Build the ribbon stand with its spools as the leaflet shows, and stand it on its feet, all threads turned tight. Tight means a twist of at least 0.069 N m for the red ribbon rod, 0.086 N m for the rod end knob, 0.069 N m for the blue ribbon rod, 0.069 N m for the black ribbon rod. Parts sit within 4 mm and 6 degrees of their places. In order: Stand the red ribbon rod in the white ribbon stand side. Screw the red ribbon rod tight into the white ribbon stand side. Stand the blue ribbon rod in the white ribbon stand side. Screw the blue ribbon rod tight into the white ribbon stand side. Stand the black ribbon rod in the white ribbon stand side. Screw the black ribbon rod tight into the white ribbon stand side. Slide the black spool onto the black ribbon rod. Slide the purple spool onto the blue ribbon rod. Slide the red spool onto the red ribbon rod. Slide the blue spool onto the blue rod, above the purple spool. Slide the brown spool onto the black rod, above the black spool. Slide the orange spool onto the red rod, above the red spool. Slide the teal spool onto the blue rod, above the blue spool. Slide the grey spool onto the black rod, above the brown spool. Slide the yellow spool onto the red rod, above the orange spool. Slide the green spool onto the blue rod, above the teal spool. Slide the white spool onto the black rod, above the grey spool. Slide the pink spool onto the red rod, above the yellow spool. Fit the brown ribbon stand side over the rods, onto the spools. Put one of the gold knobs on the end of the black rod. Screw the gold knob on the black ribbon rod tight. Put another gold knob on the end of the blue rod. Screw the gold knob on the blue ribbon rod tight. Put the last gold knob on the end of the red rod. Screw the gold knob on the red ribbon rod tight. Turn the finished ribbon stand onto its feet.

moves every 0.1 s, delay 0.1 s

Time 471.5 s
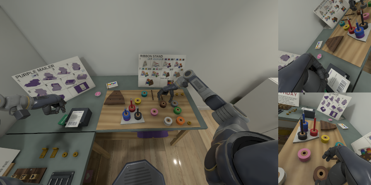C548 R551640357485591462407500536062t515508624i524585625m506585625r490540566l479539559e600592295 L401608313500600500455500411000t521456580i518452624m506456575r490460566l477462559e387604231

R500499499
hold
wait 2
R499499499
R498499499
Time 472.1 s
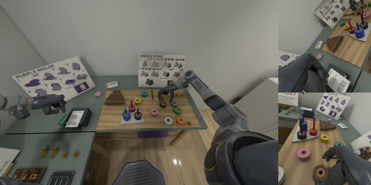C548 R552640357485591462407500537062t515508624i524585625m506585625r490540566l479539559e600592294 L401608313500600500455500411000t521456580i518452624m506456575r490460566l477462559e387604231

hold
hold
hold
R500511499e498500502
R500523500
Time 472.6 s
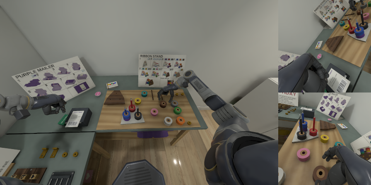C548 R551640357485591462407500537062t515508624i524585625m506585625r490540566l479539559e600592294 L401608313500600500455500411000t521456580i518452624m506456575r490460566l477462559e387604231

R500526500
R500522499500500499500
R500513499
hold
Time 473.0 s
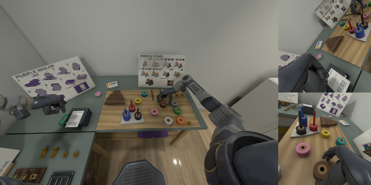C548 R551650357485591462407500537062t515508624i524585625m506585625r490540566l479539559e597595295 L401608313500600500455500411000t521456580i518452624m506456575r490460566l477462559e387604231

hold
hold
Rt500506500i500495500m500495500
hold
Ri500495500m500495500
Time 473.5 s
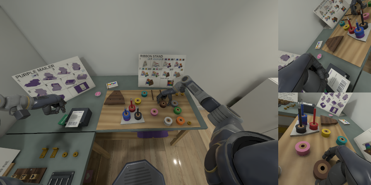C548 R551652357485591462407500537062t515508624i524585625m506585625r490540566l479539559e597596295 L401608313500600500455501411000t521456580i518452624m506456575r490460566l477462559e387604231

Rt500504500i500495500m500495500
Rt500504500i500495500m500495500
R499497498t500499500i500499500m500495500
R496486497t500503500i500499500m500499500
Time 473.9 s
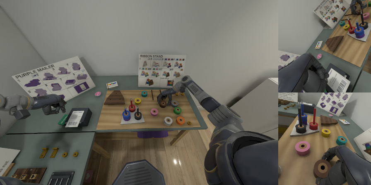C548 R551651357485591462407500537050t515514624i524578625m506578626r490540566l479539559e597596295 L401608313500600500455500411000t521456580i518452624m506456575r490460566l477462559e387604231

R491474494t500509499i499498500m500498499r500501498l500500498
R477466486t501514498i499495499m500497498r500500497l501500497e510494495
R463463479m500495498e509495495
R455462475i500493499m500493499r500500497l501501497e506495497
